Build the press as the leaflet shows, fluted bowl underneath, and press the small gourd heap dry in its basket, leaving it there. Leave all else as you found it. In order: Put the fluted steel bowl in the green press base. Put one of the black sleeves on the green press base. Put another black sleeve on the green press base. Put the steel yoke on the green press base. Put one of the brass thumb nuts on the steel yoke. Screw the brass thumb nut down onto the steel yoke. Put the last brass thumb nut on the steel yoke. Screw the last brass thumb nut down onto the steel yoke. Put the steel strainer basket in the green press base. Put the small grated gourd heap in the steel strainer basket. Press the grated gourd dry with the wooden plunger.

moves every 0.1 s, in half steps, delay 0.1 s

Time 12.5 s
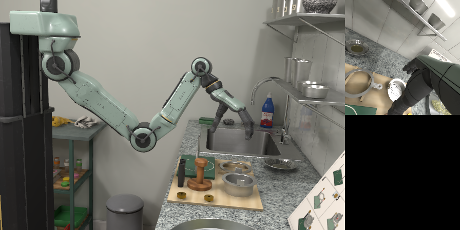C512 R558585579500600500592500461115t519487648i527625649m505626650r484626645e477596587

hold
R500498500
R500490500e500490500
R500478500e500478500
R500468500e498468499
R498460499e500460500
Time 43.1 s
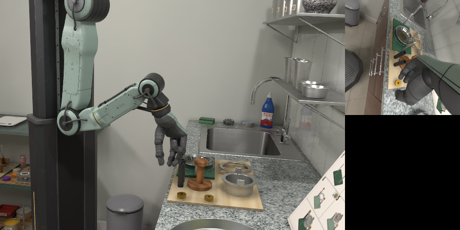C512 R502603546497594466569527567033t520530648i531582650m508583649r486548579e415579570

R525490553520510492500t500498500i500501500m500501500r500500501
R520494548517508493500t500497501
R517498542515506496500
R520502546517508497500
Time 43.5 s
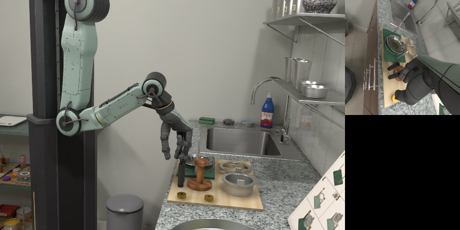C512 R507602558499598479574515565035t520529649i531583650m508583649r486548580e415579569

R523506552520508496500
R523510552520508496500
R522512549519508498500
R520514546519506498500
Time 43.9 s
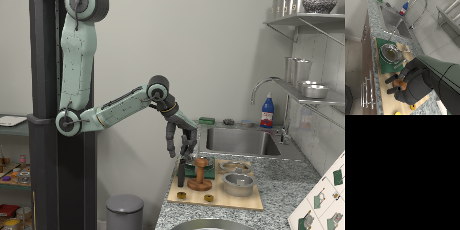C512 R512604570499600493578505562035t520529649i531583650m508584650r486548580e415579568

R517514538516506499500
R510508521
R504502506
R500500500501500498500
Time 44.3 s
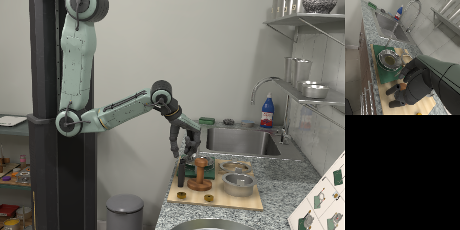C512 R514606575499600499580501560035t520529649i531583650m508584650r486548580e415579568

hold
R500502500
R501518498501500498500
R501532498
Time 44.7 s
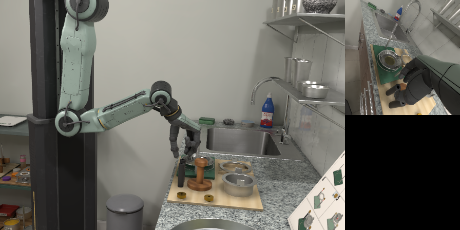C512 R515607575500600500580500560035t520529649i531583650m508584650r486548580e414579568

R499536497
R498532499
R500520500
hold
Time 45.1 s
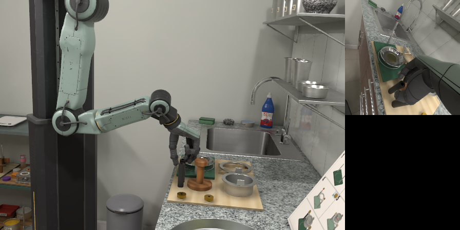C512 R514614575500600500580500560035t520529649i531583650m508584650r486548580e411579568

hold
hold
R500500500
Rt500503499i500499500m500499500
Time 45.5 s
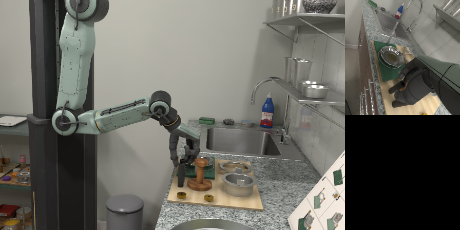C512 R515614575501600500580499560035t520529649i531583650m508584650r486548580e411579568

Rt500506499i500496500m500495500
Rt500506500i500492500m500492500
Rt500503500i500491500m500494500
Rt500503500i500496500m500495500
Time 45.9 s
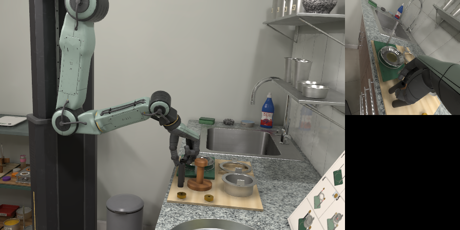C512 R515614575501600500580499560023t520534649i531576650m508577650r486548580e411579568

Rt500503500i500497500m500496500
Ri500498500
Rt500503500
Rm500499500
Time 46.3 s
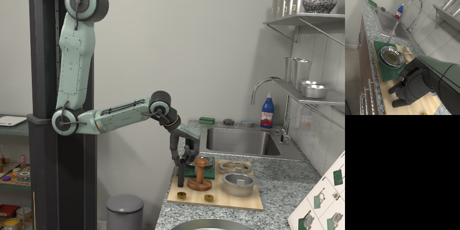C512 R515614575501600500580499560017t520537649i531573650m508573650r486548580e411579568

Rt500509498i499496499m500496499r500501497
R500494500t501514496i499493498m500493497r500500496
R499470502
R502442505t501511497i499493498m499493498r500500497
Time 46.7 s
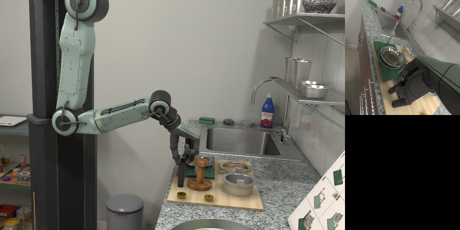C512 R515611575501600500580499560013t520540648i531572650m508572649r486548576e412579568

R504418518t500509497i499494498m499494498r500500497
R511406532t500508498i499495499r500500497
R516408548t500507498i499496499m500496498r500501497
R520416562t500506499i500497499m500497499r500501497
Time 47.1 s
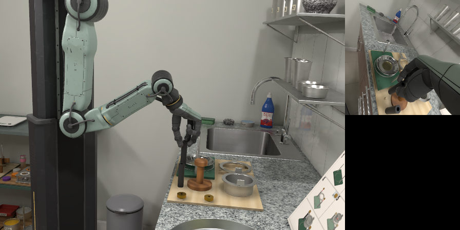C512 R517592582501600500580499560013t520539648i530571650m508571649r486549573e422580566

R523438579t500505499i500498499m500498499r500501497
R528462592t500504499r500501497
R529482602t500503499i500499500r500501499
R530492605m500498499r500500501
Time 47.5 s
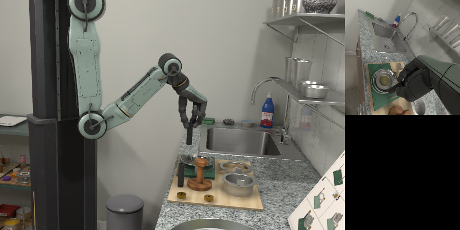C512 R523582601500600499580500560014t520538648i531572650m508572650r486550569e436580567

R531498603m500499500r500500502
R533500604r500500502
R533502604
R530502600
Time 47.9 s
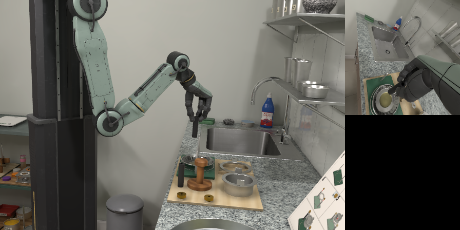C512 R530582625500600499580500560015t520538648i531572650m508572650r486550572e448578574

R525502584
R519502561
R510500530
R503500508t501503500m500498499r500499501
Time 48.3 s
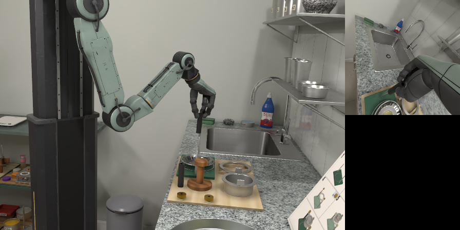C512 R534582639500600500580500560015t520538648i531572650m508572650r486550572e454576580

hold
hold
Rt500502499r500500501
Rt500501500i499499500m500499500r500500502
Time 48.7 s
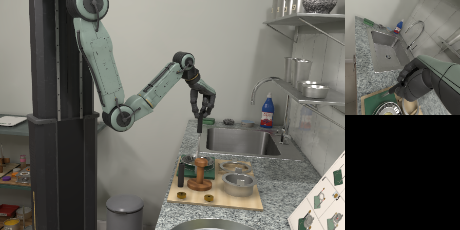C512 R534582639500600500580500560015t520538649i531572650m508572650r486549573e453576580

R501506498
R501510498501500503500t500501500r500499503
R501514498i500500499
R502516501500500500500t500501499r500500502
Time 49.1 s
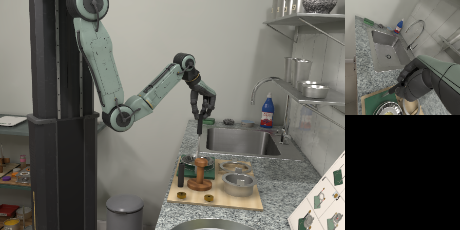C512 R534584638499600501580500560016t520537649i530572650m508572650r486549576e453576580

R500520500
R498524499r500500501
R498524499t500504499i500498500
R500522500t500508498i500496499m500497498r500500498
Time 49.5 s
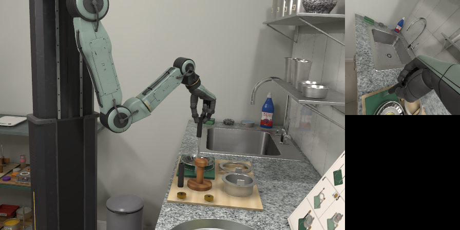C512 R534589638500600500580500560015t520537648i531572649m508572650r486549577e450577578

R500514500t500510498i499495499m500496498r500500497
Rr500500497
Rr500500497
Rt501507498r500501497
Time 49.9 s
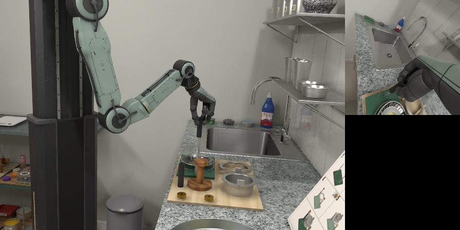C512 R534590638500600501580500560013t520539648i530572650m508571649r486549574e450577578

Rt501505498i500497499m500498499r500501497
R500500500t500504499r500501497
R500496500i500498499r500501498
R500496500t500507498i499497499r500501498
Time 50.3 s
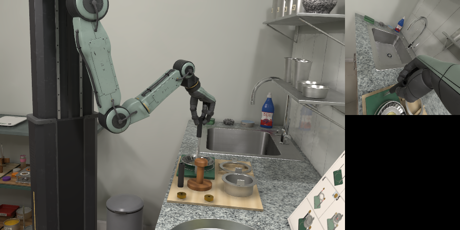C512 R534590638500600500580500560014t520538648i531571649m508571649r486550570e450577578

Rt501508498r500501498
hold
Ri499496499m500497499r500501499
hold
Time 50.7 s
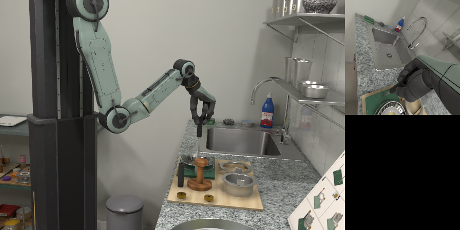C512 R534590638500600500580500560013t520539648i531572650m508571649r486551568e450577578

R496504498501500498500
R494506499501500494500
R494504499
hold
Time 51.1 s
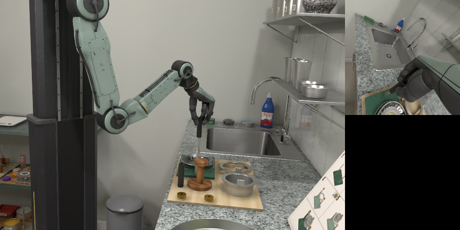C512 R533590638502600501580498560013t520539648i530572650m508571649r486552568e448578577

hold
Rt501506499r500500499
hold
hold
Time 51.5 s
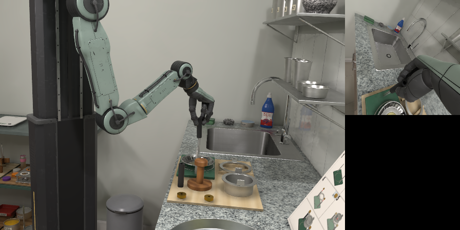C512 R533591638502600501580498560014t520539648i530572650m508571649r486552567e448578577

R501500498i500497499
Rt500505499m500498500r500500501
R502500501t500504499i500498500m500499500r500499502
R501500503t500503499r500499503
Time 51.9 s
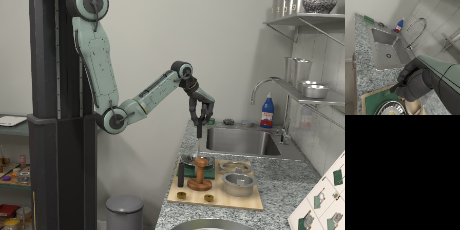C512 R533591638502600501580498560014t520538649i531572650m508571650r486551568e448578577

Rr500499503
R499500502t500502499i499499499r500499504
R497500501t500501500m500499500r500499504
R497500501r500499504
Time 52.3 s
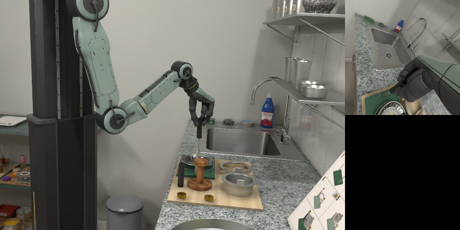C512 R533591639502600501580498560015t520538648i530572650m508571650r486550572e448578577

R496502498t501504499i500498499
Rt501506499m500498499r500500499
R499500497i500497500
R499500497r500501497
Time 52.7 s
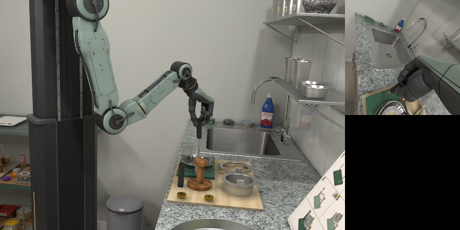C512 R533591638502600501580498560014t520538649i531572650m508571650r486550573e447578577

R499500497
R502500496t500503499i500498499
Rm500499499r500499501
R503500499t500502500i500499500m500499500r500499502
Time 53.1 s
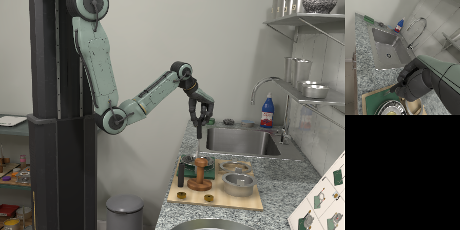C512 R533591638502600501580498560015t520538649i531572650m508571649r486550572e447578577

R504500502r500499503
R501502503r500500503
R499504502t500502499
R497504501t500501499m500499499r500500502
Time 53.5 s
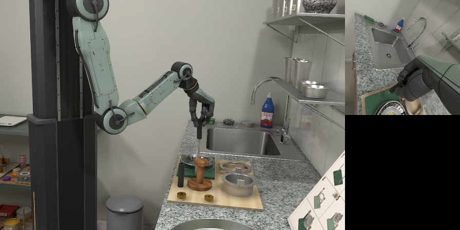C512 R533592638502600501580498560015t520538649i531572650m508572650r486549575e447578577

R497502501
Rr500499502
hold
hold
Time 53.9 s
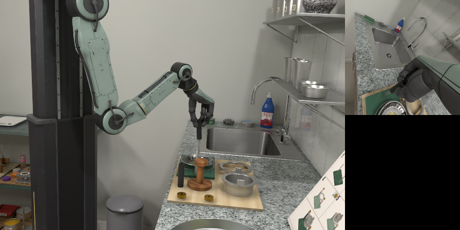C512 R533592638502600501580498560015t520537649i531572650m508571650r486548577e447578577

R500524500
R500546500
R499558497t500503499
R498564499r500500499
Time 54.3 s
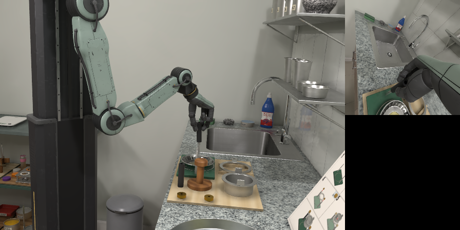C512 R533600638502600501580498560015t520538648i531572650m508572650r486548578e444579575

R498562499t500503499i499498499
R496550498t501504499i499497498m500496499r500501497
R496534498t501505500i499496499r500500497
R496522498t501506499i499495499m500494498r500500497
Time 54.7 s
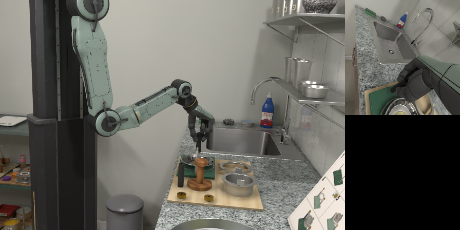C512 R534611638502600501580498560014t520540648i531572650m508573650r486549575e441579573

Rt501507499i499494499r500501497
Rt501505498i499495498m499495498r500501497
Rt500502499i499496498m499496498r500501497
Rt500501500i499497499m500497499r500501498
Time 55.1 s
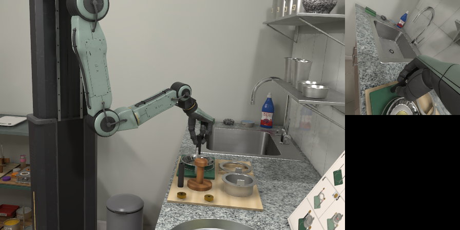C512 R534612638502600501580498560013t520540648i531572650m508573650r486550571e440579572

R496502498r500501500
R498506499t500503499i499496499m500495499r500500501
R501510498m500496499
R501514498t500501500i500497499
